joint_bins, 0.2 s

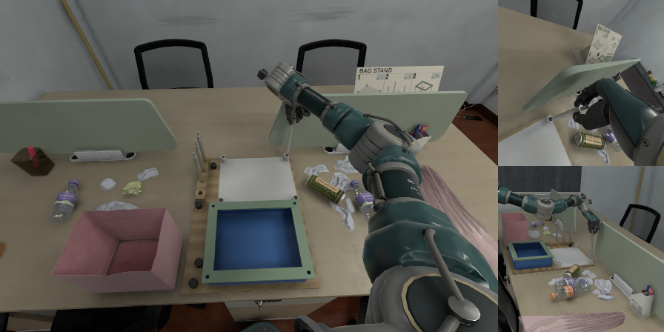R joints 67 47 -61 65 32 -94 87, 647 -451 985, 0 -3 -100, 24 -97 3, 10, tips 15 33 124, 24 58 125, 7 58 125, -10 41 62, -21 40 56. Torso joints 750. Base. Head -24 49. Camera 126 -37 1469, 60 -26 -76, -41 -91 0

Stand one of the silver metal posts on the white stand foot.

127 128 128 128 128 129 129 0 128 128 128 128 128 128 128 128 128 128 128 128 128 128 128 128 128 128 128 128 128
